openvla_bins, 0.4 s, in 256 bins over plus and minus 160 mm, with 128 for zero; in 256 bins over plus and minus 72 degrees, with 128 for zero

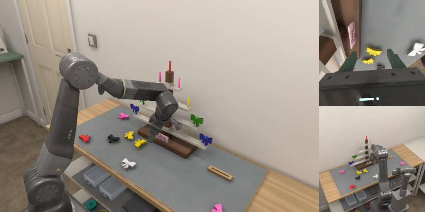R -24 135 1124, -25 64 72, -42 60 -68, 76. Base. Camera 773, 2 -88 -48

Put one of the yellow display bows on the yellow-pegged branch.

97 146 160 125 132 163 175 128 128 128
